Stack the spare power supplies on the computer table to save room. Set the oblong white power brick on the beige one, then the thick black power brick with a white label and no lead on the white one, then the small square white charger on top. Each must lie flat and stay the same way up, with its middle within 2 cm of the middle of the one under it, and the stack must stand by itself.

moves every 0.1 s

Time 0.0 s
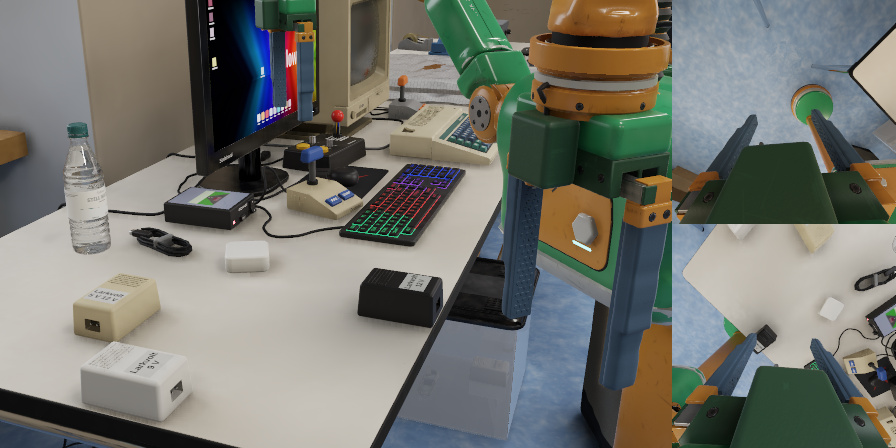C521 R487558494501600500459500591080e534512508 L535560350500600500460500591080e584516353

R501500500 L501500500
R501501501
R501503503500501500500
R501508507499502500500e499508509
R500513510498502501500e498515516
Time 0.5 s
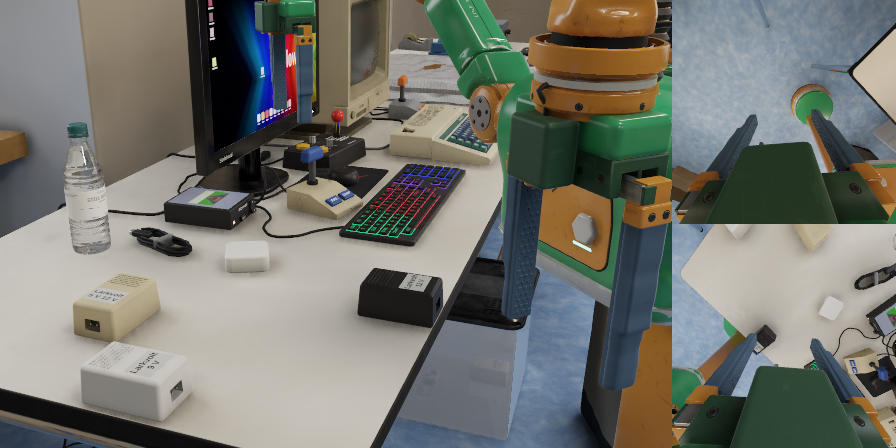C521 R487560495501600500460501592080e533514509 L535560349500600500460500591080e584516353

R498519513498503501500e498520519
R497525513497504501500e496526521
R495530510497503502500e495533522
R492532505496503504500e494539521
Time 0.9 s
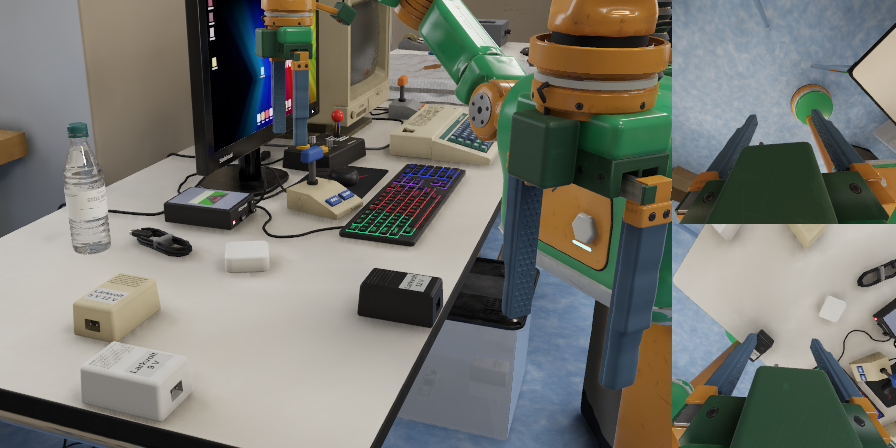C521 R485570500499600495464504593080e532525519 L535560350500600500460499591080e584516353

R488534499495503506500e492543518
R484533490495502508500e490548513
R481530481494501510500e487549506
R479525474492501511500e488549501
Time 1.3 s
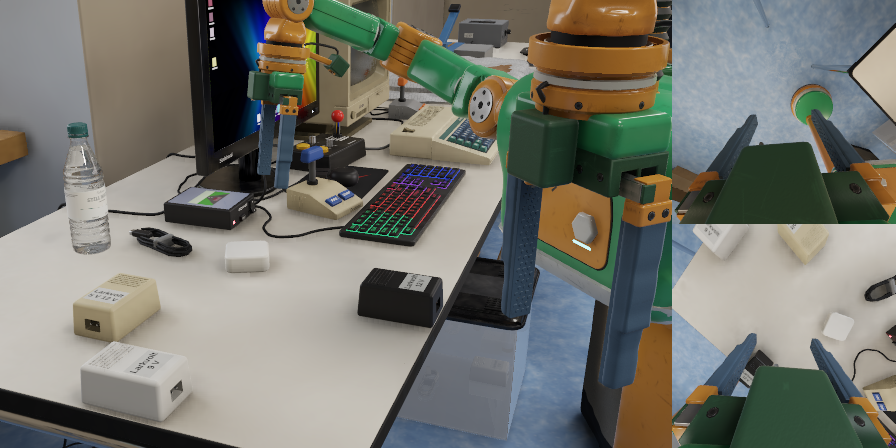C521 R478584496488598487466508594080e528545524 L535560350500600500460500591080e584516353

R478519468491502512500e486547494
R478511464491502513500e485544488
R479503461490502513500e485538484
R482498463490502512500e486531482
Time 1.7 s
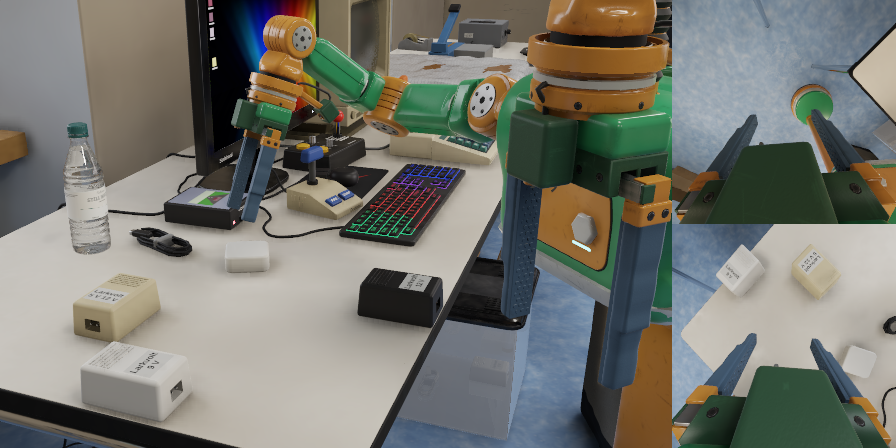C521 R468590482470592475467515593080e522563520 L535560350500600500460500591080e584516353

R486495467490502511500e489527482
R490493474492502509500e492520485
R493494482494501506500e494513489
R497496490496500503500e497507494
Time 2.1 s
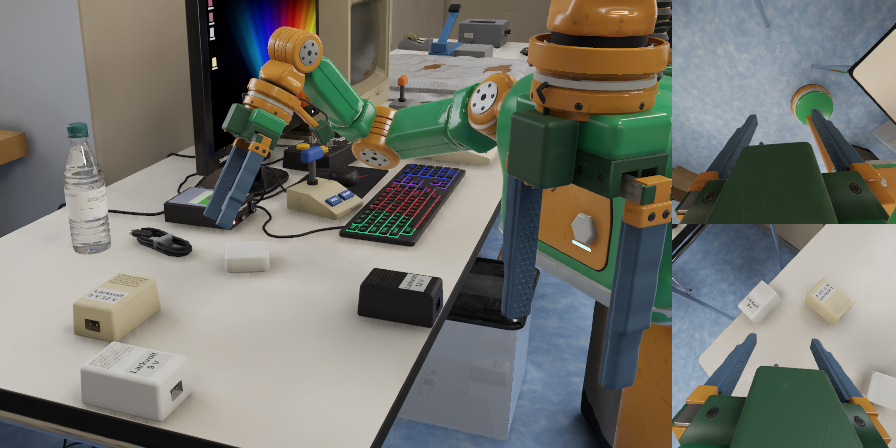C521 R463588470458584466467521592080e518572514 L535560350500600500460500591080e584516353

R499498496
hold
hold
R502500500
hold
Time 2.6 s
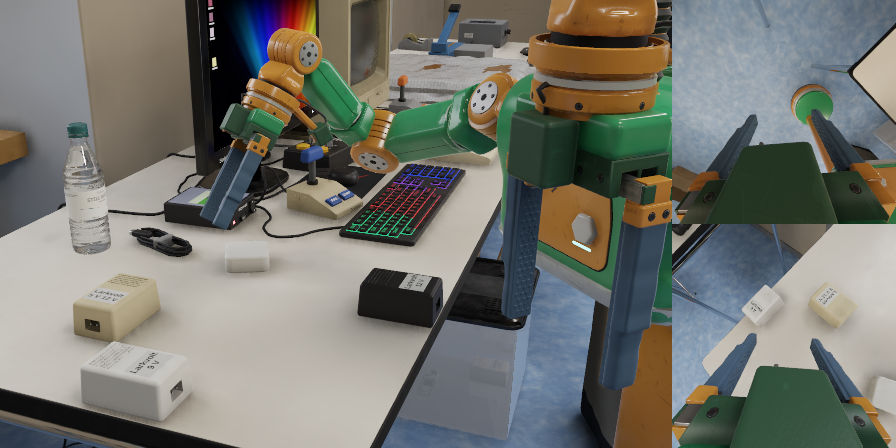C521 R463587469458583464467522592080e518572513 L535560350500600500460500591080e584516353

R501500499500501501500
R499503493501504501500e498498499
R496507486502508501500e494496496
R493512476504513502500
